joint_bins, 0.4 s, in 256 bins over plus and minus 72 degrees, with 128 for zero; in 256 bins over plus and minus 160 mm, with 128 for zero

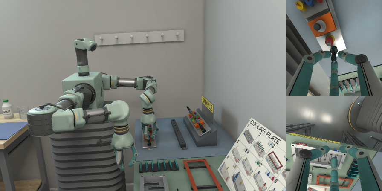R joints 72 101 -75 132 -122 103 108, 259 -463 985, 0 0 -100, 31 95 0, 30, tips 0 -22 147, 20 12 147, -20 12 147. L joints 85 7 -96 108 -129 102 79, 380 -52 919, 0 -1 -100, 99 16 0, 21, tips 0 19 147, 16 -9 147, -16 -9 146. Torso joints 399. Base. Camera 347 -1332 1502, 1 97 -25, 100 -2 -6

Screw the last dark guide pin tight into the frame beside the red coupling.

128 128 128 128 128 128 128 53 128 128 128 128 128 128 128 128 128 117 129 140 128 111 146 203 38 128 128 128 128 128 128 128 128 128 128 128 128 128
